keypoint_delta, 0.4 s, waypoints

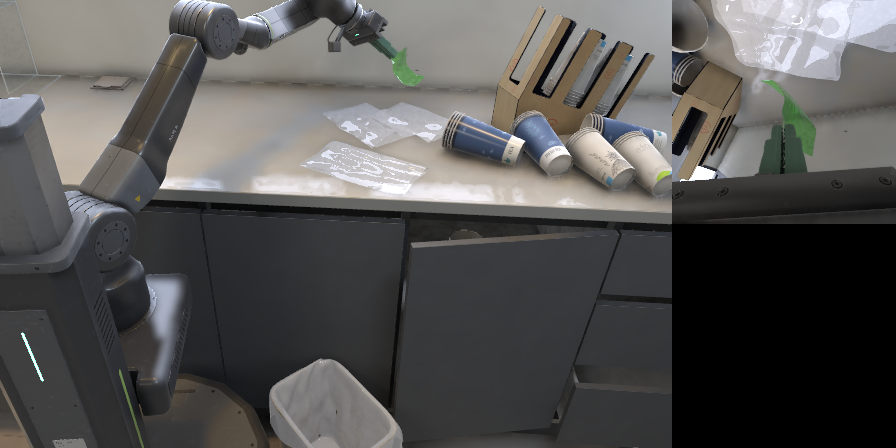R 142 450 1418, 73 66 19, -56 41 72, 1. Camera 1422, 0 57 82, 100 -1 0

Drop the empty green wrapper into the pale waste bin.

R490500460498502503503498497
